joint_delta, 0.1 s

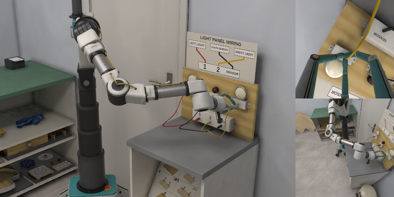R joints 28 53 -19 77 112 -45 -153, 733 -396 191, 73 60 -32, -64 77 -1, 2, tips 0 -6 198, 6 4 199, -8 6 198. Torso joints 500. Base. Camera 102 -2185 927, 10 93 -35, 99 -11 0

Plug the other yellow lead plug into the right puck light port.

R509494492496492502505525t500521491i473485486m525483488 B500500500
